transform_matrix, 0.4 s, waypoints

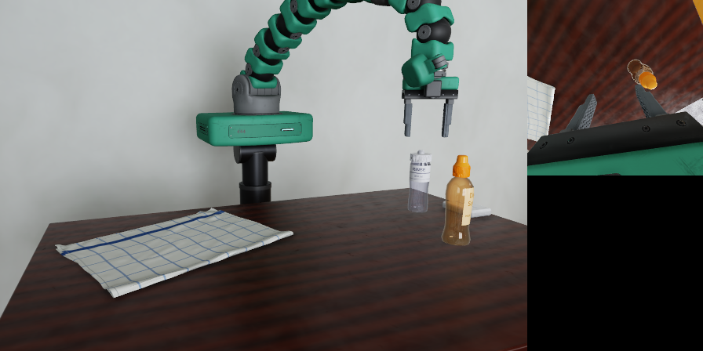R 685 191 255, -1 0 -100, 49 87 -1, 70. Camera 1467 -467 347, -93 32 -20, 33 95 -1
matrix: -0.871 0.491 -0.008 0.685 0.491 0.871 -0.004 0.191 0.005 -0.008 -1.000 0.255; gripper: 0.070

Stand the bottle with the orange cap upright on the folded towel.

matrix: -0.941 0.338 0.003 0.732 0.338 0.941 0.002 0.250 -0.002 0.003 -1.000 0.244
